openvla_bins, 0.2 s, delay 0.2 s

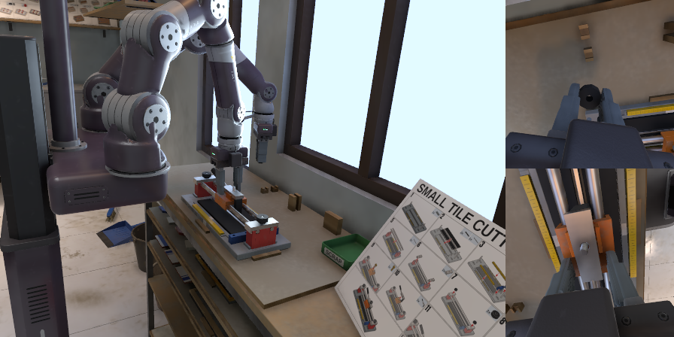R -68 57 1072, -4 95 31, -87 12 -48, 42. L 28 -38 1284, -5 95 30, 15 31 -94, 27. Base. Camera 497, 6 -95 -30

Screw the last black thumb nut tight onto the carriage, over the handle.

139 113 120 128 128 128 115 128 128 128 128 128 128 0 128 128 128
